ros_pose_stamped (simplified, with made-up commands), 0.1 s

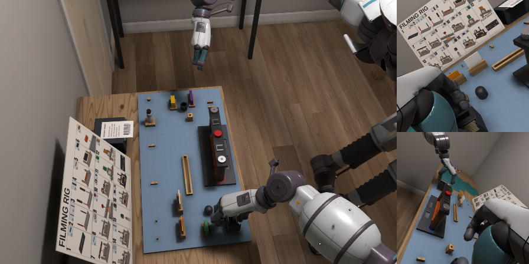R 665 -294 185, 6 20 -98, 29 93 21, 19, tips 24 31 133, 26 86 136, 9 54 93. L 644 272 63, 5 0 -100, -100 1 -5, 36, tips 22 -31 153, 34 -87 154, 9 -88 154. Base. Camera 828 760 1167, -9 -60 -79, -99 13 1
right_pose: {position: {x: 0.6647, y: -0.2943, z: 0.1850}, orientation: {x: 0.149, y: 0.983, z: 0.103, w: 0.017}}
right_gripper: {position: 0.0193}
right_thumb: {thumb_x: 0.0243, thumb_y: 0.0306, thumb_z: 0.1332}
right_index: {index_x: 0.0257, index_y: 0.0862, index_z: 0.1355}
right_middle: {middle_x: 0.0087, middle_y: 0.0543, middle_z: 0.0929}
left_pose: {position: {x: 0.6441, y: 0.2720, z: 0.0625}, orientation: {x: -0.702, y: 0.712, z: -0.016, w: 0.017}}
left_gripper: {position: 0.0358}
left_thumb: {thumb_x: 0.0215, thumb_y: -0.0313, thumb_z: 0.1529}
left_index: {index_x: 0.0338, index_y: -0.0871, index_z: 0.1545}
left_middle: {middle_x: 0.0090, middle_y: -0.0878, middle_z: 0.1542}
base: {forward: 0.0000, left: 0.0000, turn_left: 0.000}

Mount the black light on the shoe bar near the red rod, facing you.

right_pose: {position: {x: 0.6645, y: -0.2945, z: 0.1850}, orientation: {x: 0.149, y: 0.983, z: 0.103, w: 0.017}}
right_gripper: {position: 0.0195}
right_thumb: {thumb_x: 0.0243, thumb_y: 0.0305, thumb_z: 0.1332}
right_middle: {middle_x: 0.0087, middle_y: 0.0541, middle_z: 0.0924}
left_pose: {position: {x: 0.6432, y: 0.2715, z: 0.0607}, orientation: {x: -0.702, y: 0.712, z: -0.017, w: 0.017}}
left_gripper: {position: 0.0380}
left_thumb: {thumb_x: 0.0215, thumb_y: -0.0290, thumb_z: 0.1531}
left_index: {index_x: 0.0333, index_y: -0.0867, index_z: 0.1545}
left_middle: {middle_x: 0.0090, middle_y: -0.0867, middle_z: 0.1542}
base: {forward: -0.0001, left: 0.0000, turn_left: 0.000}
